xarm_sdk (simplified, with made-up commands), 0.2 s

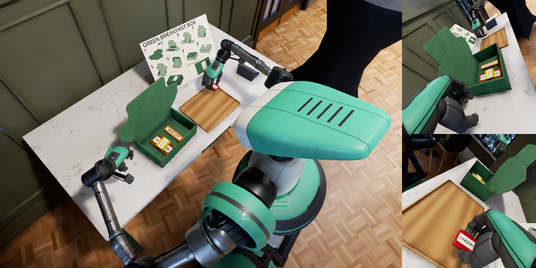R 522 -407 850, -1 2 -100, 7 100 2, 34, tips 15 20 125, 21 69 125, 4 69 125, -13 68 121, -28 90 109. L 505 219 941, 7 -15 -99, -40 90 -17, 30, tips 15 -25 124, 21 -70 125, 4 -69 125, -13 -70 121, -28 -72 109. Base. Camera 28 409 1864, 30 -44 -85, -80 -60 3
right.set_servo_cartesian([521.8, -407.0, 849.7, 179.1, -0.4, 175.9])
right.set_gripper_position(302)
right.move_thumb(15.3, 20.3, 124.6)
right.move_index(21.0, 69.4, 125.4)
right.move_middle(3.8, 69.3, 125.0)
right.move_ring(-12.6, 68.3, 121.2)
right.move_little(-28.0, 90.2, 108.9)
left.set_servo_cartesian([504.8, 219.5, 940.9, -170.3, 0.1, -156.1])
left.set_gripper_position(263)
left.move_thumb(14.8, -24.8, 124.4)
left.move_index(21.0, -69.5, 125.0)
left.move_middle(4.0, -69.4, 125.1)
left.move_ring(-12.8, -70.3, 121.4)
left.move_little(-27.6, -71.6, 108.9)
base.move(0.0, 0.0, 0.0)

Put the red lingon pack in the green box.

right.set_servo_cartesian([521.7, -398.9, 858.3, 179.1, -0.2, 175.9])
right.set_gripper_position(172)
right.move_thumb(15.4, 28.4, 122.6)
right.move_index(21.0, 64.9, 124.5)
right.move_middle(3.8, 66.9, 124.3)
right.move_ring(-12.4, 67.3, 121.5)
right.move_little(-27.9, 90.3, 109.0)
left.set_servo_cartesian([504.6, 219.5, 941.1, -170.3, 0.2, -156.1])
left.set_gripper_position(261)
left.move_thumb(14.9, -24.6, 124.4)
left.move_index(20.9, -69.4, 124.8)
left.move_middle(4.0, -69.4, 125.0)
base.move(-0.2, 0.0, 0.0)
